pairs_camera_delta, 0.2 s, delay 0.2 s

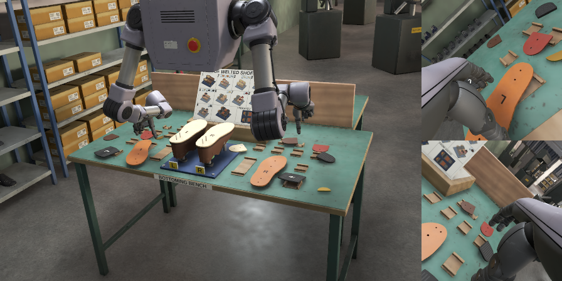R 364 -66 1630, 14 84 52, 26 -54 80, 83, tips 15 -2 125, 25 96 126, 5 96 125, -11 40 66, -27 38 59. L -316 -31 1977, 7 91 41, 83 17 -53, 96, tips 15 10 123, 26 -103 125, 5 -104 125, -11 -40 66, -27 -38 59. Base. Camera 837, -7 -91 -40

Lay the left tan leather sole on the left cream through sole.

R: position x=+0 y=+0 z=+1 grip=-1 thumb thumb_x=+0 thumb_y=+0 thumb_z=+0 index index_x=+0 index_y=+0 index_z=+0 middle middle_x=+0 middle_y=+0 middle_z=+0 ring ring_x=+0 ring_y=+0 ring_z=+0 little little_x=+0 little_y=+0 little_z=+0 | L: position x=-37 y=+20 z=+2 rotation rx=-2.1 ry=-22.2 rz=-9.1 thumb thumb_x=+0 thumb_y=-1 thumb_z=+0 index index_x=+0 index_y=+0 index_z=+0 middle middle_x=+0 middle_y=+0 middle_z=+0 ring ring_x=+0 ring_y=+0 ring_z=+0 little little_x=+0 little_y=+0 little_z=-1
